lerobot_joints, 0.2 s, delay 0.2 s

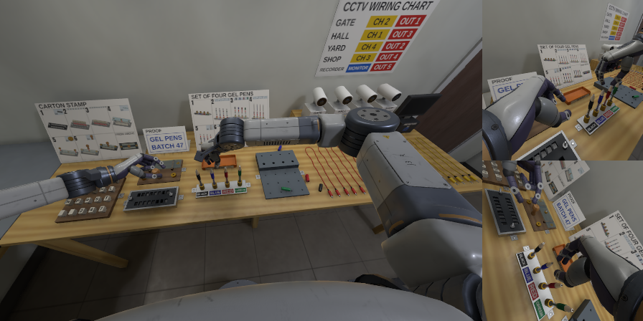R joints 85 22 -96 101 56 -57 51, 542 49 180, 0 0 -100, 78 62 0, 19, tips 15 30 124, 23 64 126, 6 64 125, -10 40 66, -21 39 59. L joints 94 71 -127 100 21 23 100, 533 249 175, 3 -73 -68, -92 24 -30, 10, tips 15 -29 124, 15 -64 125, 7 -44 74, -10 -40 66, -21 -39 60. Torso joints 726. Base. Head -7 49. Camera 128 -9 655, 66 -8 -75, -12 -99 0
{"right_j1.pos": 84.6, "right_j2.pos": 22.2, "right_j3.pos": -95.7, "right_j4.pos": 100.8, "right_j5.pos": 55.7, "right_j6.pos": -57.3, "right_j7.pos": 50.5, "right_grip.pos": 19, "right_thumb_x.pos": 15.3, "right_thumb_y.pos": 30.0, "right_thumb_z.pos": 124.2, "right_index_x.pos": 23.4, "right_index_y.pos": 63.6, "right_index_z.pos": 125.7, "right_middle_x.pos": 6.2, "right_middle_y.pos": 63.6, "right_middle_z.pos": 125.3, "right_ring_x.pos": -9.7, "right_ring_y.pos": 39.9, "right_ring_z.pos": 65.8, "right_little_x.pos": -21.2, "right_little_y.pos": 39.3, "right_little_z.pos": 59.4, "left_j1.pos": 93.6, "left_j2.pos": 71.1, "left_j3.pos": -126.9, "left_j4.pos": 99.8, "left_j5.pos": 21.0, "left_j6.pos": 22.8, "left_j7.pos": 99.5, "left_grip.pos": 10, "left_thumb_x.pos": 15.2, "left_thumb_y.pos": -29.0, "left_thumb_z.pos": 124.0, "left_index_x.pos": 15.4, "left_index_y.pos": -64.3, "left_index_z.pos": 124.9, "left_middle_x.pos": 6.5, "left_middle_y.pos": -43.7, "left_middle_z.pos": 74.1, "left_ring_x.pos": -9.9, "left_ring_y.pos": -40.1, "left_ring_z.pos": 66.0, "left_little_x.pos": -21.0, "left_little_y.pos": -39.0, "left_little_z.pos": 59.5, "t1.pos": 726.4, "forward.pos": 0.0, "left.pos": 0.0, "turn_left.pos": 0.0, "pan.pos": -6.9, "tilt.pos": 48.7}

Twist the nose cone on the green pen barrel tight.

{"right_j1.pos": 85.0, "right_j2.pos": 25.7, "right_j3.pos": -95.9, "right_j4.pos": 97.9, "right_j5.pos": 71.2, "right_j6.pos": -47.6, "right_j7.pos": 21.9, "right_grip.pos": 19, "right_thumb_x.pos": 15.4, "right_thumb_y.pos": 30.0, "right_thumb_z.pos": 124.8, "right_index_x.pos": 23.4, "right_index_y.pos": 63.8, "right_index_z.pos": 125.7, "right_middle_x.pos": 6.1, "right_middle_y.pos": 63.6, "right_middle_z.pos": 124.8, "right_ring_x.pos": -9.8, "right_ring_y.pos": 40.0, "right_ring_z.pos": 65.3, "right_little_x.pos": -21.0, "right_little_y.pos": 39.3, "right_little_z.pos": 59.5, "left_j1.pos": 93.6, "left_j2.pos": 71.1, "left_j3.pos": -126.9, "left_j4.pos": 99.7, "left_j5.pos": 21.0, "left_j6.pos": 22.8, "left_j7.pos": 99.5, "left_grip.pos": 11, "left_thumb_x.pos": 15.2, "left_thumb_y.pos": -28.5, "left_thumb_z.pos": 124.0, "left_index_x.pos": 15.3, "left_index_y.pos": -64.4, "left_index_z.pos": 124.8, "left_middle_x.pos": 6.4, "left_middle_y.pos": -43.6, "left_middle_z.pos": 73.4, "left_ring_x.pos": -9.9, "left_ring_y.pos": -40.0, "left_ring_z.pos": 66.0, "left_little_x.pos": -20.7, "left_little_y.pos": -39.0, "left_little_z.pos": 59.6, "t1.pos": 726.5, "forward.pos": 0.0, "left.pos": -0.1, "turn_left.pos": 0.0, "pan.pos": -6.8, "tilt.pos": 48.7}
